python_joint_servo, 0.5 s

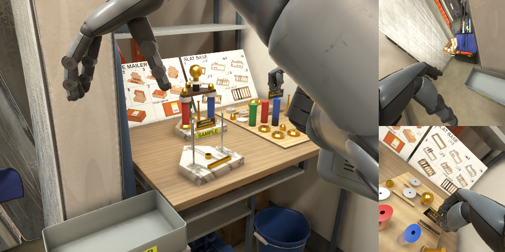R joints 30 43 13 76 33 -79 1, 637 -556 129, 1 0 -100, 98 -22 1, 1, tips 17 38 124, 24 56 125, 6 54 125, -13 54 121. L joints 100 147 -60 124 -84 100 -132, 291 441 408, 0 -1 -100, -64 -77 1, 96, tips 17 13 122, 29 -106 123, 6 -107 125, -18 -107 121. Torso joints 605. Base. Camera -77 650 509, 68 -62 -38, -68 -73 -3
right.servo_j([0.531, 0.756, 0.222, 1.326, 0.584, -1.378, 0.018])
right.gripper.move(0.001)
right.move_thumb(0.017, 0.038, 0.124)
right.move_index(0.024, 0.056, 0.125)
right.move_middle(0.006, 0.054, 0.125)
right.move_ring(-0.013, 0.054, 0.121)
left.servo_j([1.738, 2.563, -1.054, 2.158, -1.458, 1.746, -2.310])
left.gripper.move(0.096)
left.move_thumb(0.017, 0.013, 0.122)
left.move_index(0.029, -0.106, 0.123)
left.move_middle(0.006, -0.107, 0.125)
left.move_ring(-0.018, -0.107, 0.121)
torso.move(0.605)
base.move(0.000, 0.000, 0.000)

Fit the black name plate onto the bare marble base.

right.servo_j([0.491, 0.650, 0.151, 1.718, 0.507, -1.616, 0.226])
right.gripper.move(0.000)
right.move_thumb(0.019, 0.057, 0.117)
right.move_index(0.023, 0.045, 0.121)
right.move_middle(0.006, 0.047, 0.121)
right.move_ring(-0.013, 0.052, 0.120)
